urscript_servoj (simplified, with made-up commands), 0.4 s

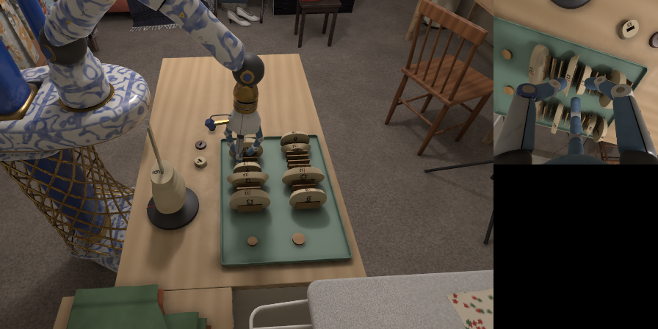R joints 31 44 12 92 -19 50 -84, 509 -216 137, -9 -8 -99, 26 96 -10, 32, tips 0 -24 146, 21 12 147, -21 12 146. Torso joints 590. Base. Camera 475 -846 803, 5 66 -75, 100 -8 0
servoj([0.5416, 0.7630, 0.2093, 1.6069, -0.3356, 0.8642, -1.4639])
rq_move(197)
set_thumb([0.000, -0.024, 0.146])
set_index([0.021, 0.012, 0.147])
set_middle([-0.021, 0.012, 0.146])
set_torso([0.590])
set_base([0.000, 0.000, 0.0000])

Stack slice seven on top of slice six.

servoj([0.4574, 0.7852, 0.2017, 1.6830, -0.4645, 0.6956, -1.4976])
set_middle([-0.020, 0.012, 0.147])
set_base([0.000, 0.000, -0.0001])
